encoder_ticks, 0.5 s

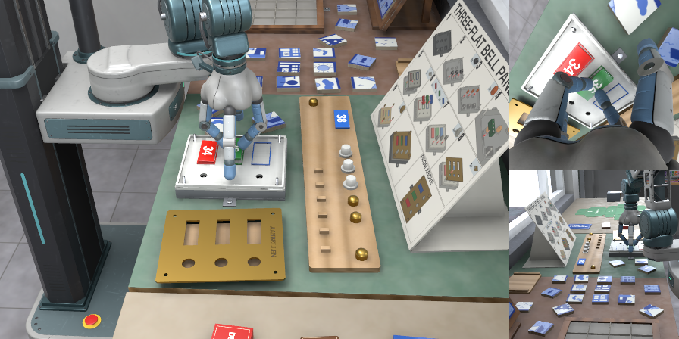R joints -13 80 -1 132 0 49 -67, 329 -213 53, 0 1 -100, 100 1 0, 11, tips 0 -16 156, 98 0 156, 0 15 155, -97 0 156. Torso joints 501. Base. Camera 457 -1209 725, -7 80 -59, 100 7 -3
1902,2957,2040,3546,2044,2609,1281,11,0,-16,156,98,0,156,0,15,155,-97,0,156,501,0,0,2048

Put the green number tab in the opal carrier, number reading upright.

1906,2955,2051,3547,2044,2598,1279,0,0,-11,154,98,0,156,0,9,152,-97,0,156,501,0,0,2048
